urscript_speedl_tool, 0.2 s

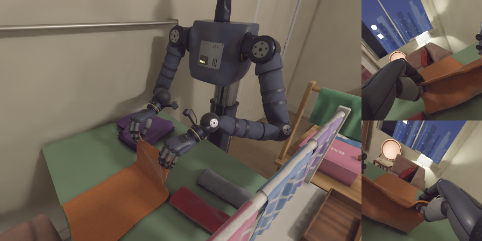R -164 490 636, -18 88 -43, -67 -43 -61, 0, tips 15 42 122, 20 56 126, 4 53 125, -12 47 121, -27 49 109. L -49 491 508, -45 88 -13, 67 43 60, 0, tips 16 -41 123, 16 -57 125, 4 -53 126, -13 -48 121, -27 -50 110. Base. Camera 1441, 1 53 85, 100 -3 0

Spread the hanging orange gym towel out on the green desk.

speedl(in_tool([-0.006, -0.126, 0.048, 0.34, 0.00, 0.02]), a=5) # right
rq_move(255) # right
set_thumb([0.000, 0.000, 0.000]) # right
set_index([0.000, 0.000, 0.000]) # right
set_middle([0.000, 0.000, 0.000]) # right
set_ring([0.000, 0.000, 0.000]) # right
set_little([0.000, 0.000, 0.000]) # right
speedl(in_tool([-0.010, 0.129, 0.040, -0.32, -0.03, -0.10]), a=5) # left
rq_move(255) # left
set_thumb([0.000, 0.000, 0.000]) # left
set_index([0.000, 0.000, 0.000]) # left
set_middle([0.000, 0.000, 0.000]) # left
set_ring([0.000, 0.000, 0.000]) # left
set_little([0.000, 0.000, 0.000]) # left
set_base([0.000, 0.000, 0.00])
